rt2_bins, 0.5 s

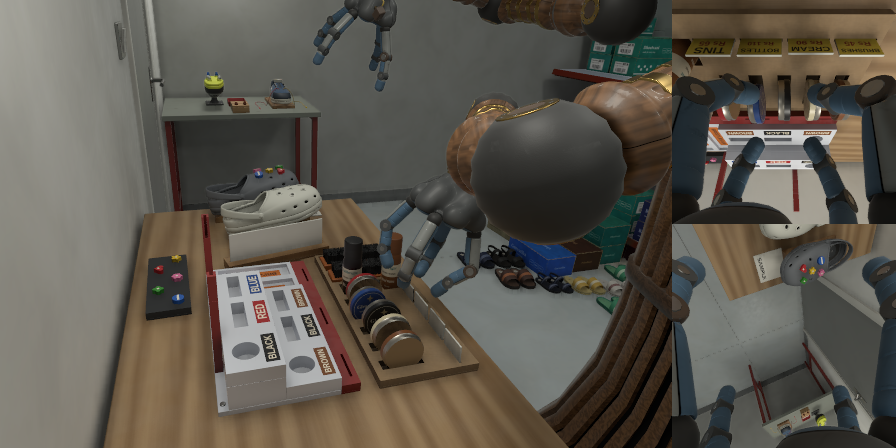R 591 -475 415, 37 -17 -91, 67 -63 39, 195, tips 0 -110 179, 109 0 179, 0 109 179, -109 0 179. L 488 46 120, 37 10 -92, -82 51 -27, 75, tips 0 47 179, 48 0 179, 0 -48 179, -48 0 179. Camera 646 774 531, -3 -91 -40, -100 2 3

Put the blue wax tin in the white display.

0 128 128 128 128 128 128 0 128 128 128 128 128 128 128 128 128 128 128 128 144 122 123 123 149 128 197 128 118 128 119 128 128 128 138 128 137 128 128
